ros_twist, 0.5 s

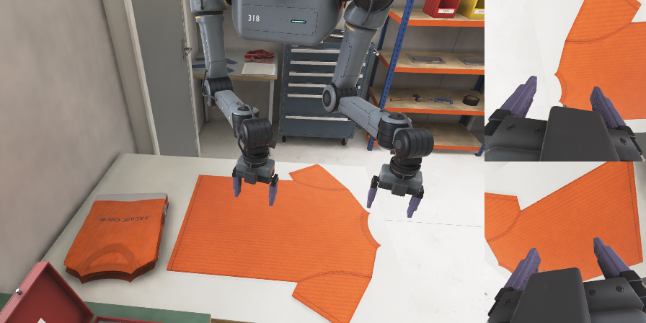R 389 44 260, 0 0 -100, 0 -100 0, 94. L 293 407 254, 0 0 -100, 0 -100 0, 94. Base. Camera 1038 261 869, -76 -30 -58, -36 93 0

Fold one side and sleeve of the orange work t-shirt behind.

right_twist: {linear: {x: 0.000, y: 0.000, z: 0.000}, angular: {x: 0.00, y: 0.00, z: 0.00}}
right_gripper: {position: 0.094}
left_twist: {linear: {x: 0.000, y: 0.000, z: 0.000}, angular: {x: 0.00, y: 0.00, z: 0.00}}
left_gripper: {position: 0.094}
cmd_vel: {linear: {x: 0.114, y: -0.074}, angular: {z: 0.356}}
